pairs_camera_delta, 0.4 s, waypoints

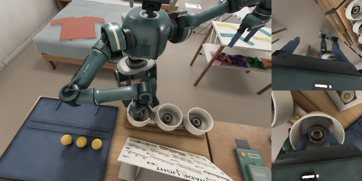R 20 125 706, -8 59 80, -73 51 -45, 60. L 508 -239 629, -7 58 81, -89 33 -32, 110. Base. Camera 736, 7 -58 -81

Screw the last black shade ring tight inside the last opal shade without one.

R: position x=+0 y=+0 z=-1 rotation rx=+4.1 ry=-29.5 rz=-40.2 | L: position x=+0 y=+0 z=+0
